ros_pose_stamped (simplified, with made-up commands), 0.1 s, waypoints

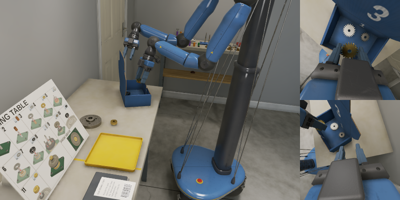R 605 -163 200, 25 63 -74, 96 -27 10, 36. L 524 29 127, 30 16 -94, 46 -89 0, 53. Base. Camera 589 1351 666, -9 -89 -45, -100 7 6
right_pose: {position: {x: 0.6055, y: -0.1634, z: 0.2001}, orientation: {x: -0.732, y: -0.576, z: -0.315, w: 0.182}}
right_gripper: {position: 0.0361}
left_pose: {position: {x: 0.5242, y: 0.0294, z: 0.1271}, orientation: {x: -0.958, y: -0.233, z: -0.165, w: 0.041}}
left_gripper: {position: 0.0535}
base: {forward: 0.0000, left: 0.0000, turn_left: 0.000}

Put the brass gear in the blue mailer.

right_pose: {position: {x: 0.6251, y: -0.1589, z: 0.2020}, orientation: {x: -0.687, y: -0.631, z: -0.302, w: 0.195}}
left_pose: {position: {x: 0.5292, y: 0.0223, z: 0.1157}, orientation: {x: -0.959, y: -0.222, z: -0.172, w: 0.036}}
left_gripper: {position: 0.0437}
base: {forward: 0.0001, left: 0.0006, turn_left: 0.000}
